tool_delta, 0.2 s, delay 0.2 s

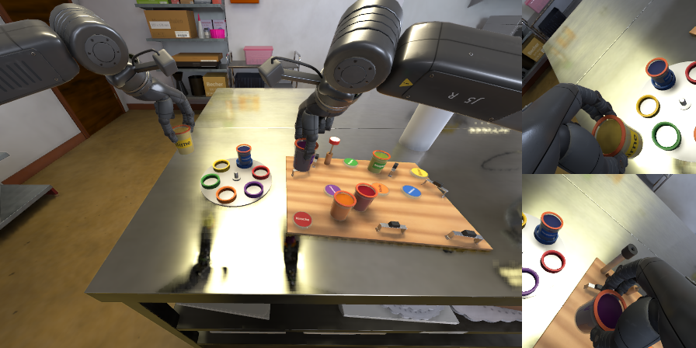R 100 222 354, 0 100 0, 0 0 100, 41, tips 15 19 124, 24 75 125, 6 76 125, -10 43 56, -22 42 51. L -205 221 424, 0 100 -1, -25 -1 -97, 42, tips 15 -19 124, 24 -76 125, 6 -76 125, -10 -42 56, -22 -42 51. Base. Head 0 30. Camera 416, 0 65 76, 100 0 0

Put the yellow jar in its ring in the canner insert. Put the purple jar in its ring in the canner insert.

R512503508500500496485t501520496i499490498m500489497r500500500l501499501 L505490508500500503485t501480496i499511498m500511497r500500500l501501501 B500500500 E500499
